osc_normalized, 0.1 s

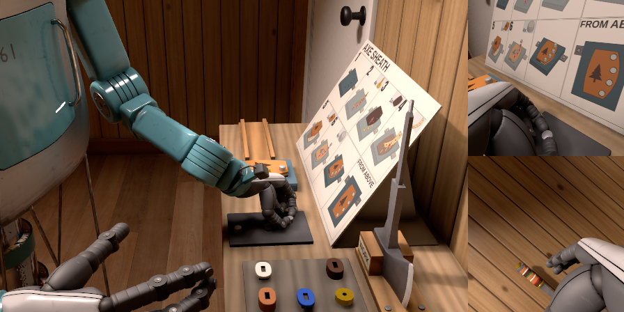R 415 -239 253, 45 89 9, 89 -45 5, 96, tips 15 -12 123, 21 106 124, 4 106 125. L 486 206 5, 53 -10 -84, -19 -98 0, 3, tips 18 -33 106, 18 -58 108, 7 -44 69. Base. Camera 584 -595 552, -22 86 -45, 97 25 -1

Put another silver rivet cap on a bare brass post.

[0.000, 0.000, 0.000, 0.000, 0.000, 0.000, -1.00, 0.000, 0.000, 0.000, 0.000, 0.000, 0.000, 0.000, 0.000, 0.000, -0.003, 0.008, 0.046, 0.000, 0.000, 0.000, 1.00, 0.000, -0.010, -0.010, 0.006, 0.008, -0.006, 0.000, 0.000, -0.011, 0.000, 0.000, 0.000]
